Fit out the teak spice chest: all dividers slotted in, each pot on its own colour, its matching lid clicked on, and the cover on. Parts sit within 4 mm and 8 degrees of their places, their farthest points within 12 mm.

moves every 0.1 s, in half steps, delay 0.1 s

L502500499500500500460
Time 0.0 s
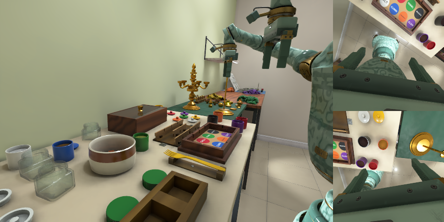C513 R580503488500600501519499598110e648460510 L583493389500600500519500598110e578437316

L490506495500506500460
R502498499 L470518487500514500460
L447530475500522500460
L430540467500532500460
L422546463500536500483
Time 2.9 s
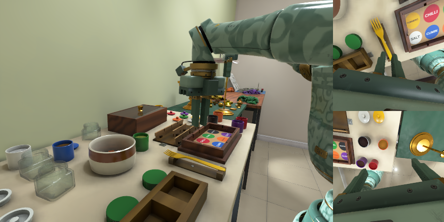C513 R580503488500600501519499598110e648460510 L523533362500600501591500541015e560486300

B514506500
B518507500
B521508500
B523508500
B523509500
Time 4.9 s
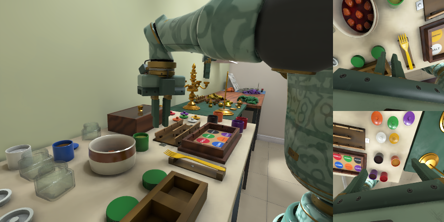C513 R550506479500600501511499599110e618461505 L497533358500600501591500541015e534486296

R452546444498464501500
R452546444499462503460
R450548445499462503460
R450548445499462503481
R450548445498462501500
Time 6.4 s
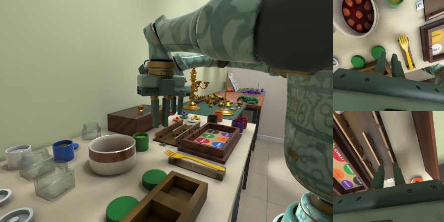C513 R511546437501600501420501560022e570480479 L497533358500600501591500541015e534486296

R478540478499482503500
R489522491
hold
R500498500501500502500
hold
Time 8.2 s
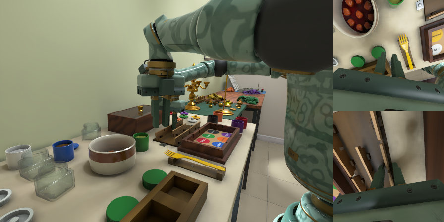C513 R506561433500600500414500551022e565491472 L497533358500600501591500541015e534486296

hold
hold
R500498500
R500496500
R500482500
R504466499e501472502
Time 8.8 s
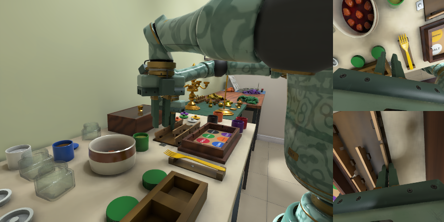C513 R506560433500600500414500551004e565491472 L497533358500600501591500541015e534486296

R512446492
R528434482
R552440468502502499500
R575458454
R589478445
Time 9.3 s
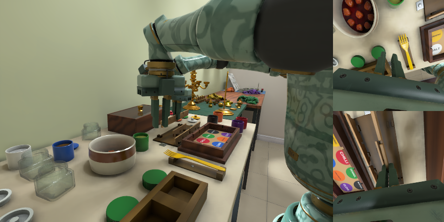C513 R513547428499600501414499552004e567481474 L497533358500600501591500541015e534486296

R592494442499502498500
R592504442
R592508442499502498500
R589510445499502498500
R580514448499502498500
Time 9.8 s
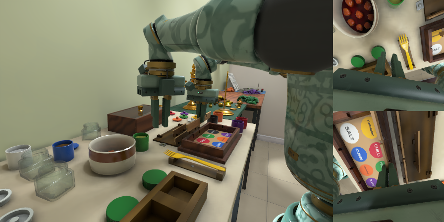C513 R536546413499600501415499553004e569475475 L497533358500600501591500541015e534486296

R556518464
R532520481
R514512491
hold
hold
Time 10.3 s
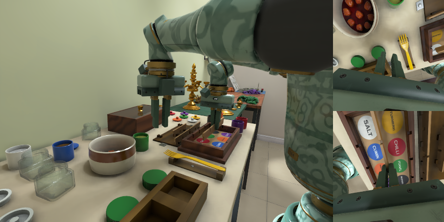C513 R546550406500600501416499554004e566475472 L497533358500600501591500541015e534486296

hold
R497508499493502504500
R497514497488502508500
R499520498488500508500
R500522500492500507500
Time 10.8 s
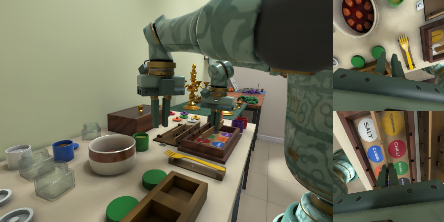C513 R545552406496600496416499554004e567478474 L497533358500600501591500541015e534486296

R503518503495500504500
R506510506
R506510506504500499500
R504512505507500496500
R503512503508500493500
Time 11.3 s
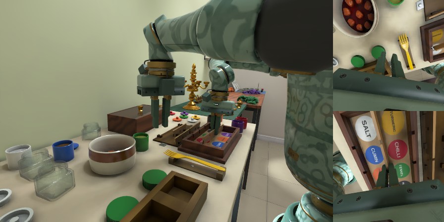C513 R546556406495600495416498554004e568481477 L497533357500600501591500541015e534486296

R501514502509500495500
R503518501507500496500
R502520499504500499500
R500514500502500499500
hold
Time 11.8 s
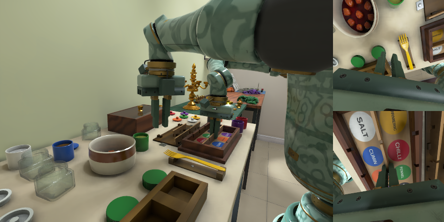C513 R546559406498600500416499554004e566482472 L497533358500600501591500541015e534486296

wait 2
R501504502
R500500500502500499518
hold
R500498500
hold
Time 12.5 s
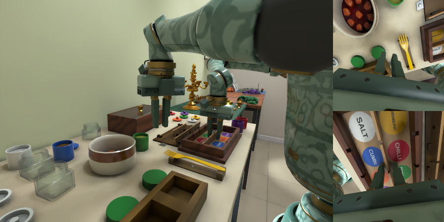C513 R546560406499600501416499554022e565482472 L497533358500600501591500541015e534486296

R503494501
R501478502
R498460507
R489458531
R481466561500498500500
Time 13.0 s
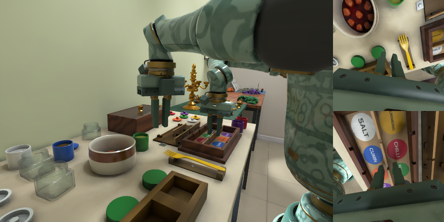C513 R546555407499600501416498554022e566479473 L497533358500600501591500541015e534486296

R472478587499496498500
R467488602
R465496604500498500500
R469502597502496499500
R477510571
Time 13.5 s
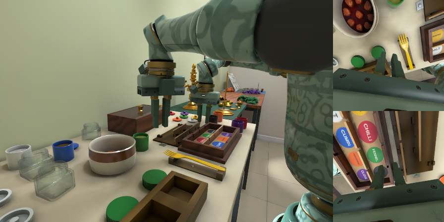C513 R538550429500600500415500552022e578478488 L497533358500600501591500541015e534486296

R486516541
R493512517501500502500
hold
hold
hold
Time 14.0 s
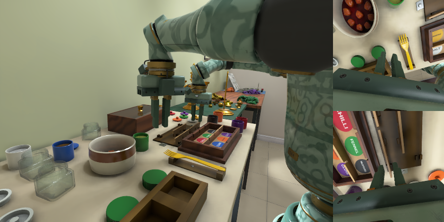C513 R535553440500600501414499551022e582481492 L497533358500600501591500541015e534486296

hold
hold
hold
R501498497
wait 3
R503518501
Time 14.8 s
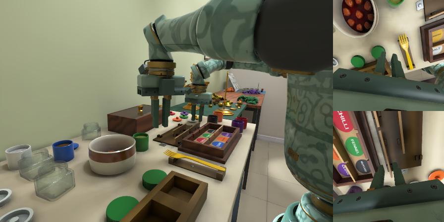C513 R535552440500600501414499551022e582481492 L497533358500600501591500541015e534486296

R503534501
R503538501
R502530499
R502518499
R503508501
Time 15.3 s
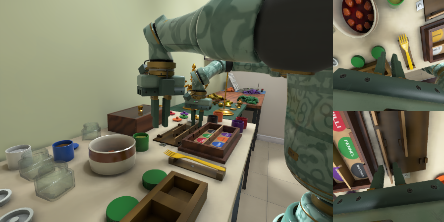C513 R535560440500600501414499551022e581485492 L497533358500600501591500541015e534486296

R501502502
hold
hold
R501500497500500500478
hold
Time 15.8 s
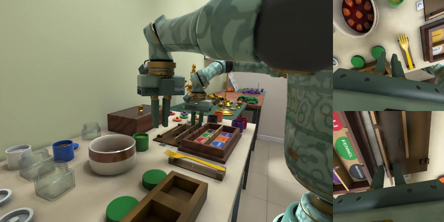C513 R535561440500600501414499551021e581486492 L497533358500600501591500541015e534486296

hold
hold
R501496502
R501484502
R501466497
R504450488
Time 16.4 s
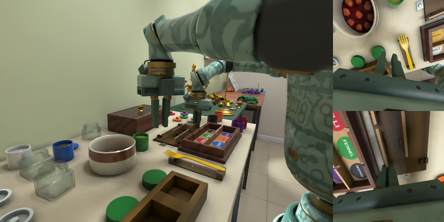C513 R535559440500600501414499551004e582485492 L497533358500600501591500541015e534486296

R508442478502496499500
R506456475500484500500
R505474477500474500500
R506486479500466500500
R507488477500464500500
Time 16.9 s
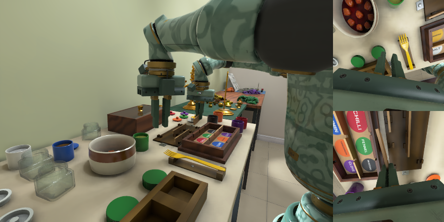C513 R536548435499600501408499539004e581479491 L497533358500600501591500541015e534486296

R506490475500464500500
R506492475500464500500
R507494477499462498500
R507494477500462500500
R507496477500464500500
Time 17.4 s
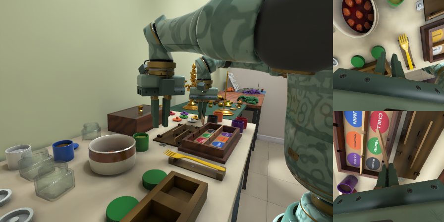C513 R538546428500600501400500505004e578480488 L497533358500600501591500541015e534486296

R506496475500464500500
R506496475498462501500
R507498477498462501500
R507498477500464500500
R506498475500464500500
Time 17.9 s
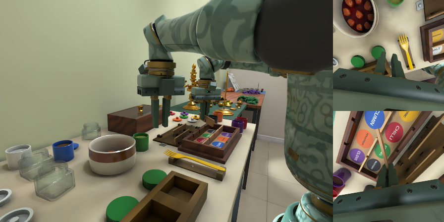C513 R539546422500600501404500471004e575482485 L497533358500600501591500541015e534486296

R506498475500464500500
R507498477500464500500
R507500477500464500500
R506500475500464500500
R506502475500462500500
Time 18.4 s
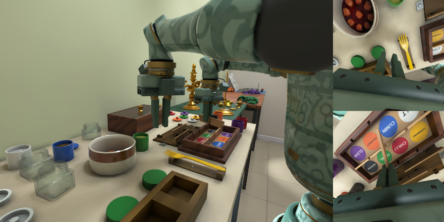C513 R541546415500600501419500441004e571483481 L497533358500600501591500541015e534486296

R507504477500462500500
R507506477498464501500
R506510479499468503500
R504516486501476502500
R504518492500484500500
